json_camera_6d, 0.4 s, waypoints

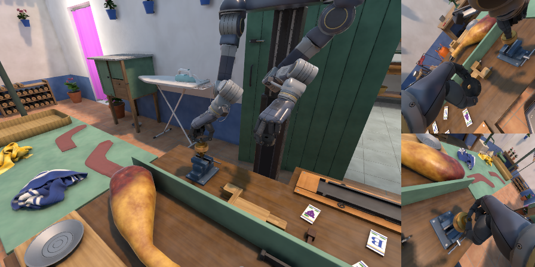R 3 37 766, 3 89 46, -99 -2 10, 5, tips 13 33 106, 18 61 108, 6 45 63, -10 42 56, -22 41 51. L 229 15 645, 4 88 46, 84 -28 47, 52, tips 16 -12 124, 23 -79 125, 6 -79 125, -10 -43 56, -22 -42 51. Base. Camera 555, -4 -88 -46
{"right": {"position": [0.003, 0.037, 0.766], "rotation": [-0.099, 0.461, -0.882, -0.995, -0.017, 0.103], "gripper": 0.005, "thumb": [0.013, 0.033, 0.106], "index": [0.018, 0.061, 0.108], "middle": [0.006, 0.045, 0.063], "ring": [-0.010, 0.042, 0.056], "little": [-0.022, 0.041, 0.051]}, "left": {"position": [0.229, 0.015, 0.645], "rotation": [-0.547, -0.370, 0.751, 0.836, -0.283, 0.470], "gripper": 0.052, "thumb": [0.016, -0.012, 0.124], "index": [0.023, -0.079, 0.125], "middle": [0.006, -0.079, 0.125], "ring": [-0.010, -0.043, 0.056], "little": [-0.022, -0.042, 0.051]}, "base": [0.000, 0.000, 0.000]}

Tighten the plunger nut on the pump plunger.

{"right": {"position": [0.004, 0.034, 0.767], "rotation": [0.022, 0.465, -0.885, -0.999, 0.044, -0.002], "gripper": 0.017, "thumb": [0.012, 0.024, 0.106], "index": [0.016, 0.071, 0.108], "middle": [0.006, 0.044, 0.066], "ring": [-0.010, 0.041, 0.057], "little": [-0.022, 0.040, 0.052]}, "left": {"position": [0.228, 0.014, 0.645], "rotation": [-0.549, -0.371, 0.749, 0.835, -0.287, 0.470], "gripper": 0.038, "thumb": [0.016, -0.025, 0.123], "index": [0.022, -0.073, 0.124], "middle": [0.006, -0.074, 0.124], "ring": [-0.010, -0.043, 0.056], "little": [-0.022, -0.042, 0.051]}, "base": [0.000, 0.000, 0.000]}
